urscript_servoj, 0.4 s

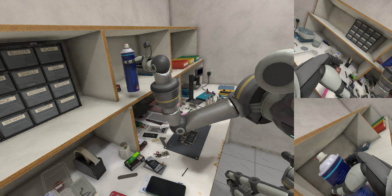R joints 97 18 1 113 -48 -92 99, 698 -448 1243, 88 -48 -1, -48 -88 2, 58, tips 13 4 104, 17 74 105, 3 75 105, -11 75 102, -24 73 92. L joints 78 50 2 144 86 -75 102, 542 112 1116, -1 -95 -32, -99 -3 13, 81, tips 13 10 103, 18 -89 104, 3 -89 105, -11 -90 102, -24 -88 86. Torso joints 99. Camera 721 241 1316, -11 -92 -37, -98 17 -12
servoj([1.6950, 0.3213, 0.0236, 1.9663, -0.8423, -1.5986, 1.7209]) # right
rq_move(71) # right
set_thumb([0.013, 0.004, 0.104]) # right
set_index([0.017, 0.074, 0.105]) # right
set_middle([0.003, 0.075, 0.105]) # right
set_ring([-0.011, 0.075, 0.102]) # right
set_little([-0.024, 0.073, 0.092]) # right
servoj([1.3571, 0.8810, 0.0343, 2.5095, 1.5085, -1.3152, 1.7868]) # left
rq_move(0) # left
set_thumb([0.013, 0.010, 0.103]) # left
set_index([0.018, -0.089, 0.104]) # left
set_middle([0.003, -0.089, 0.105]) # left
set_ring([-0.011, -0.090, 0.102]) # left
set_little([-0.024, -0.088, 0.086]) # left
set_torso([0.099])

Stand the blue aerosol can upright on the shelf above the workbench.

servoj([1.6296, 0.4265, 0.1503, 1.8953, -0.7249, -1.4742, 1.7673]) # right
rq_move(119) # right
set_thumb([0.015, 0.045, 0.094]) # right
set_index([0.017, 0.052, 0.103]) # right
set_middle([0.003, 0.063, 0.104]) # right
set_ring([-0.010, 0.070, 0.102]) # right
set_little([-0.024, 0.072, 0.092]) # right
servoj([1.3598, 0.8824, 0.0374, 2.5099, 1.5121, -1.3160, 1.7878]) # left
